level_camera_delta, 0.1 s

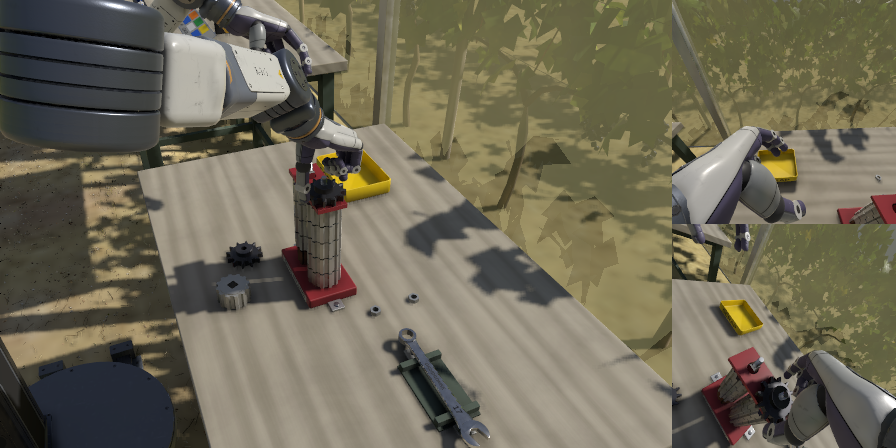R -12 457 701, 0 100 0, 69 0 72, 46, tips 15 5 125, 15 88 125, 6 44 74, -10 40 66, -21 39 60. L -89 386 961, 35 82 -45, -78 0 -62, 72, tips 15 -3 124, 24 -90 125, 6 -90 125, -10 -40 66, -21 -39 60. Base. Camera 677, 1 61 79, 100 -1 0

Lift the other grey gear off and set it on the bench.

R500508500500500500494t500504500i500495500m500500499r500500500l500500500 L500500500t500500500i500500500m500501500r500500499l500500500 B500500500
